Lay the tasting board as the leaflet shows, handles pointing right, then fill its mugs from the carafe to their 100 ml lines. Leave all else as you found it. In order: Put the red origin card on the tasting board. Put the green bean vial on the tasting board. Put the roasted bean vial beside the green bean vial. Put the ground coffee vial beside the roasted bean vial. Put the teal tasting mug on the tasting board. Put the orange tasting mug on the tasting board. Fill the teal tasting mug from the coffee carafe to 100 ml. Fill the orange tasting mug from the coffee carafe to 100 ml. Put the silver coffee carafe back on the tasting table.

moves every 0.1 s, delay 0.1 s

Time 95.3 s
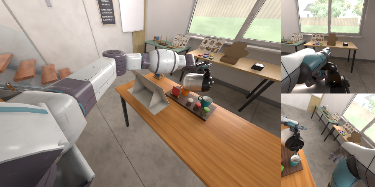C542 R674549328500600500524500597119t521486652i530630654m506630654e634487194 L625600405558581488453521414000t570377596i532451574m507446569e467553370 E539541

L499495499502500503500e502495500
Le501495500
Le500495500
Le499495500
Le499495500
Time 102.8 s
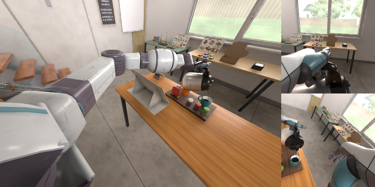C542 R674549328500600500524500597119t521486652i530630654m506630654e634487194 L623597408563576483453520414000t570377596i532451574m507447569e463553370 E539541

Le496497501
L500494498i500498498e500496500
Le500497500
Le500496500
Le499496500
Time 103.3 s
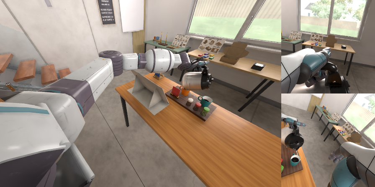C542 R674549328500600500524500597119t521486652i530630654m506630654e633487194 L622596408565574481454519413000t570377596i532451574m507447569e462554370 E539541

Le501496501
Le501496501
Le500496500
Le500496500
Le500495500
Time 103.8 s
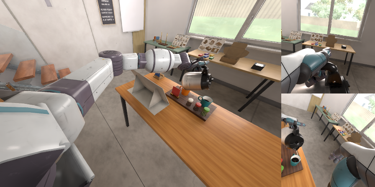C542 R674548328500600500524500597119t521486652i530630654m506630654e633486194 L622596408565574481454519413000t570377596i532451574m507447569e462554370 E539541

Le499496500
Le500496500
Le500496500
Le501496501
Le500496501
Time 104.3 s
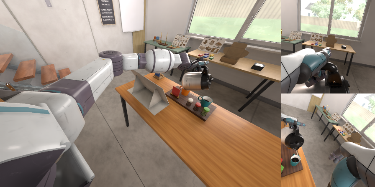C542 R674549328500600500524500597119t521486652i530630654m506630654e634487194 L622596408565574481454519413000t570377596i532451574m507447569e462554370 E539541

Le499496500
Le500495500
Le500495500
Le500497500
Le500496500
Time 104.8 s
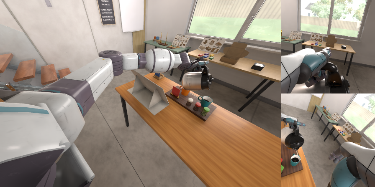C542 R674549328500600500524500597119t521486652i530630654m506630654e634487194 L622596408565574481454519413000t570377596i532451574m507447569e462554370 E539541

Le500495500
Le501496501
Le500496501
Le501496501
Le500496500
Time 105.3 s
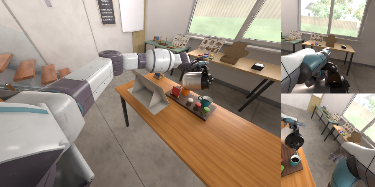C542 R674548328500600500524500597119t521486652i530630654m506630654e633486194 L622596408565574481454519413000t570377596i532451574m507447569e462554370 E539541

Le500496500
Le500496500
Le500496500
Le500496500
Le500496500
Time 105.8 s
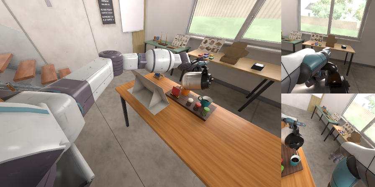C542 R674549328500600500524500597119t521486652i530630654m506630654e633487194 L622596408565574481454519413000t570377596i532451574m507447569e462554370 E539541

Le499496500
Le501495501
Le501496501
Le500496500
Le500496500
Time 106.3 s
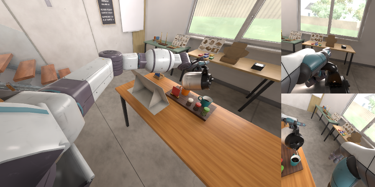C542 R674549328500600500524500597119t521486652i530630654m506630654e633486194 L622596408565574481454519413000t570377596i532451574m507447569e462554370 E539541

Le500495500
Le501496501
Le500496500
Le500496500
Le500496500
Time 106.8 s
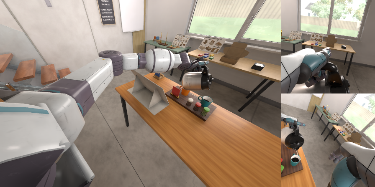C542 R674549328500600500524500597119t521486652i530630654m506630654e633487194 L622596408565574481454519413000t570377596i532451574m507447569e462554370 E539541

Le500496501
Le500496501
Le500496500
Le500495500
L495495501e498495500
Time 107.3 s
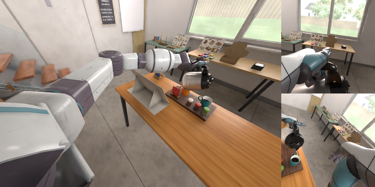C542 R674548328500600500524500597119t521486652i530630654m506630654e633486194 L622596408565574481454519413000t570377596i532451574m507447569e462554370 E539541

L487496509500498501500e492495501
L477494520501497501500e485494502
L466493531501495502500e478492502
L459495538502494503500e475492502
L457494541502493504500e476490501
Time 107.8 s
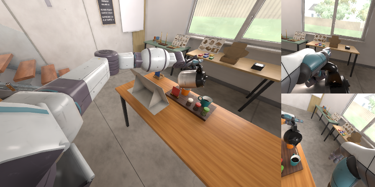C542 R674549328500600500524500597119t521486652i530630654m506630654e633487194 L611595420566574486459519411000t570377596i532451574m507447569e454553371 E539541

L458500540503494505500e479492501
L462509537504494506500e484497500
L468519531504494506500e489503500
L476520523503495505500e495505500
L485514514502497504500e498503500
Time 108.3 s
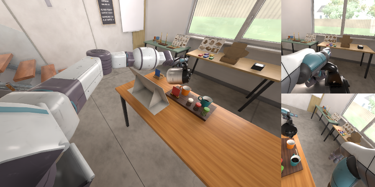C542 R674549328500600500524500597119t521486652i530630654m506630654e634487194 L594603439562579496467521408000t570377596i532451574m507447569e446553371 E539541

L492505507
hold
hold
hold
hold
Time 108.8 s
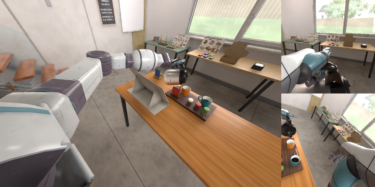C542 R674548328500600500524500597119t521486652i530630654m506630654e634486194 L592606441561579497468522408000t570377596i532451574m507447569e446554371 E539541

hold
hold
hold
L499495498
L503493495503500505500
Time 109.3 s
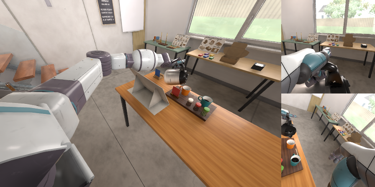C542 R674549328500600500524500597119t521486652i530630654m506630654e634487194 L592606441561580498468522408000t570377596i532451574m507447569e446554371 E539541

L506492492505499508500
L506492493505499507500e508493501
Le504495500
L498496499501500503500
hold
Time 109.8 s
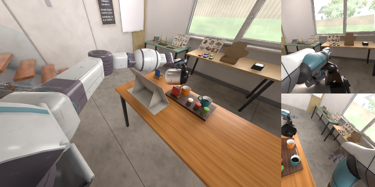C542 R674549328500600500524500597119t521486652i530630654m506630654e633487194 L594606440556583502467524409000t570377596i532451574m507447569e448554371 E539541

hold
hold
hold
L502493497502500504500
L503492496503500505500
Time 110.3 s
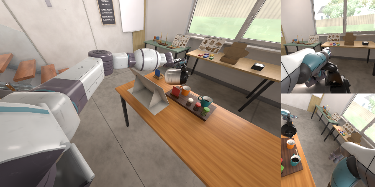C542 R674549328500600500524500597119t521486652i530630654m506630654e634487194 L594606440555584502467524409000t570377596i532451574m507447569e449553371 E539541

L503491496502500505500
Le503494501
Le500496500
L498495498e500497500
Le500495500
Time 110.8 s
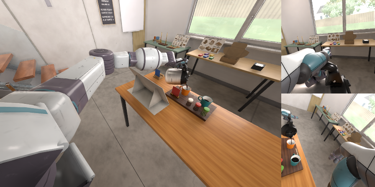C542 R674549328500600500524500597119t521486652i530630654m506630654e633486194 L595605439552585504466525409000t570377596i532451573m507447569e450552371 E539541

Le500495500
Le499497500
Le500496500
Le500496500
Le500496500
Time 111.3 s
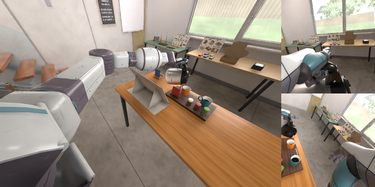C542 R674549328500600500524500597119t521486652i530630654m506630654e633487194 L595605439552585504466525409000t570377596i532451573m507447569e450552371 E539541

Le500496500
L499495499501500501500e500496500
L499495499e500496500
Le500497500
hold
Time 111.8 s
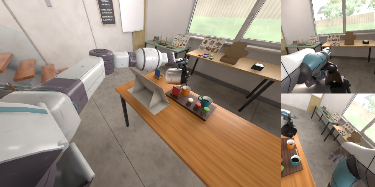C542 R674549328500600500524500597119t521486652i530630654m506630654e634487194 L595605439553585504466525409000t570377596i532451573m507447569e450552371 E539541

hold
hold
hold
hold
L500494498502500503500
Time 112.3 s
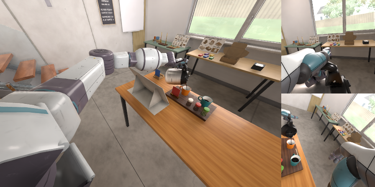C542 R674549328500600500524500597119t521486652i530630654m506630654e634487194 L595605439553585504466525409000t570377596i532451573m507447569e450552371 E539541

L501493497503500504500
L501492497502500504500e504494501
L500493497501500503500e501494500
Le501495500
hold
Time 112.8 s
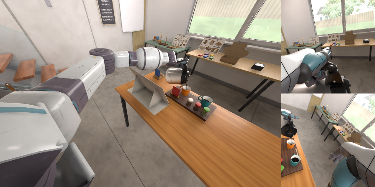C542 R674549328500600500524500597119t521486652i530630654m506630654e633487194 L596604439551586506466527410000t570377596i532451573m507447569e451552371 E539541

hold
hold
L499495499
L499495499
hold
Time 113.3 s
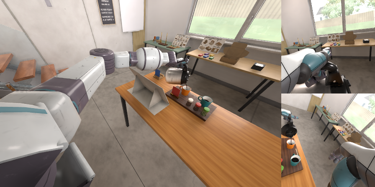C542 R674549328500600500524500597119t521486652i530630654m506630654e634487194 L596604439551586506465527410000t570377596i532451573m507447569e451552371 E539541

L499496498
hold
hold
hold
hold
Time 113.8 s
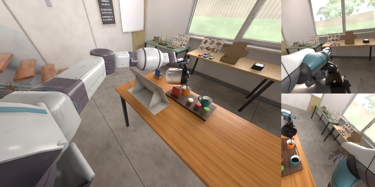C542 R674549328500600500524500597119t521486652i530630654m506630654e634487194 L596605439551586506465527410000t570377596i532451573m507447569e451552371 E539541

hold
hold
L499494498501500502500
L500494498
L500494498501500503500e502496500
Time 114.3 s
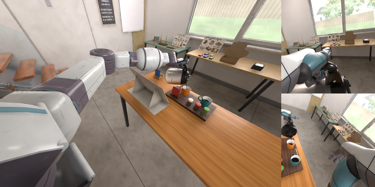C542 R674549328500600500524500597119t521486652i530630654m506630654e634487194 L596604438550586506465527410000t570377596i532451573m507447569e451552371 E539541

Le501496500
L499495498501500502500e500496500
Le500496500
Le500496500
Le500496500
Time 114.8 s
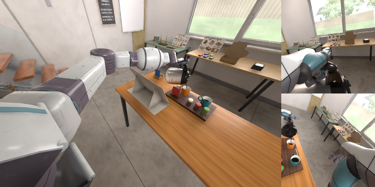C542 R674549328500600500524500597119t521486652i530630654m506630654e634486194 L596604438550586507465527410000t570377596i532451573m507447569e451552371 E539541

Le500496500
L499494499e500496500
Le500496500
Le500496500
Le500496500
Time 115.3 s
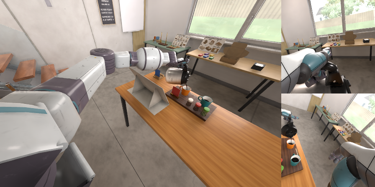C542 R674549328500600500524500597119t521486652i530630654m506630654e634487194 L596604438550586507465527410000t570377596i532451573m507447569e451552371 E539541

Le500496500
L499495498502500502500e500496500
Le500496500
hold
hold
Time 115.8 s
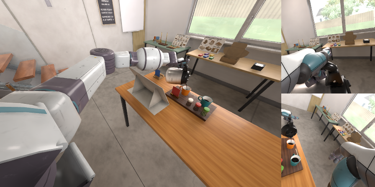C542 R674549328500600500524500597119t521486652i530630654m506630654e634486194 L596604438550586508465528411000t570377596i532451573m507447569e451551371 E539541

hold
hold
hold
hold
L498495498
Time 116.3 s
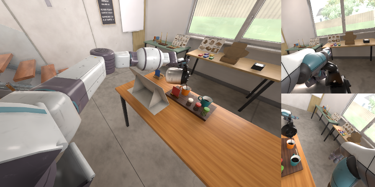C542 R674549328500600500524500597119t521486652i530630654m506630654e634487194 L596604438550587508465528411000t570377596i532451573m507447569e451551371 E539541

hold
hold
hold
hold
hold
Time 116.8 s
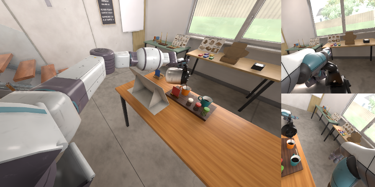C542 R674549328500600500524500597119t521486652i530630654m506630654e634487194 L596604438549587508465528411000t570377596i532451573m507447569e451551371 E539541

hold
L499494498501500502500
L500494498502500502500
hold
hold
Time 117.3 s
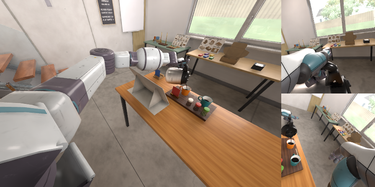C542 R674548328500600500524500597119t521486652i530630654m506630654e634486194 L596604438549587509465529411000t570377596i532451573m507447569e451552371 E539541

hold
hold
hold
hold
L493498502497500497500e493502500
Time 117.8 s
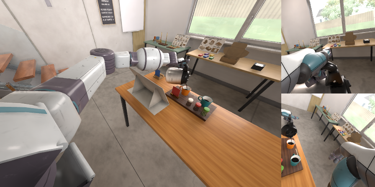C542 R674549328500600500524500597119t521486652i530630654m506630654e634487194 L596604438549587509465529411000t570377596i532451573m507447569e451552371 E539541

L487502506494500492500e485507499
L483505509493500489500e482511499
L484504508493500489500e484509499
L490500504495500493500e489505499
L495497501e495500500
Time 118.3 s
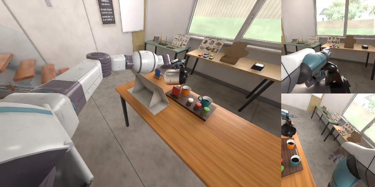C542 R674548328500600500524500597119t521486652i530630654m506630654e634487194 L591607441563578500470524408000t570377596i532451573m507447569e444557370 E539541

Le499497500
Le500497500
Li501497498e500496500
Le500496500
L498496499e500496501
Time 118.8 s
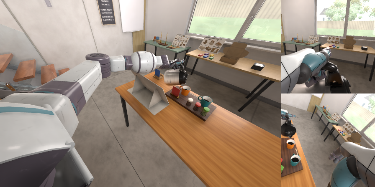C542 R674549328500600500524500597119t521486652i530630654m506630654e634487194 L591607442563577500470524408000t570377596i532451573m507447568e444557371 E539541

Le500496501
Le499497500
Le500496500
Le501496500
Le499497500
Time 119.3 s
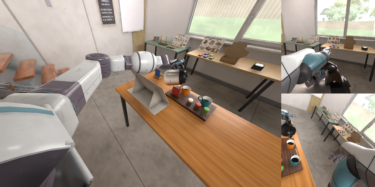C542 R674549328500600500524500597119t521486652i530630654m506630654e634487194 L591607442563577500470524408000t570377596i532450573m507447568e444557371 E539541

Le500496501
Le500496501
Le500496500
Le500496500
Le500496500
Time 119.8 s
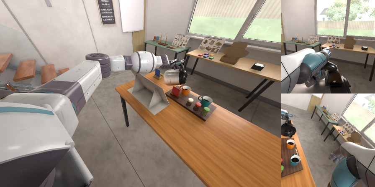C542 R674549328500600500524500597119t521486652i530630654m506630654e634487194 L591607442563577500470525408000t570377596i532450573m507447568e444557371 E539541

Le500496501
Le500496501
Le500496500
Le500496500
Le500496500
